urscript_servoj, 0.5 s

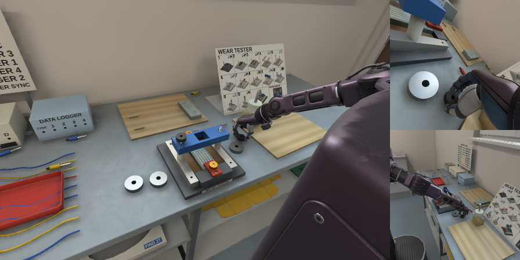R joints 79 58 -118 75 115 -17 -27, 539 -323 18, 0 0 -100, 89 45 0, 24, tips 13 20 104, 20 57 105, 5 56 105, -9 36 47, -18 35 42. Torso joints 714. Base. Camera 82 148 514, 69 -39 -61, -44 -90 7
servoj([1.3764, 1.0046, -2.0623, 1.3010, 2.0001, -0.2933, -0.4721])
rq_move(178)
set_thumb([0.013, 0.020, 0.104])
set_index([0.020, 0.057, 0.105])
set_middle([0.005, 0.056, 0.105])
set_ring([-0.009, 0.036, 0.047])
set_little([-0.018, 0.035, 0.042])
set_torso([0.714])
set_base([0.000, 0.000, 0.0000])

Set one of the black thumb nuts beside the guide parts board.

servoj([1.3644, 1.0000, -2.0533, 1.2932, 2.0021, -0.2903, -0.4804])
rq_move(170)
set_thumb([0.012, 0.017, 0.104])
set_index([0.020, 0.059, 0.105])
set_middle([0.005, 0.058, 0.105])
set_little([-0.018, 0.035, 0.043])
set_base([0.000, 0.000, -0.0006])
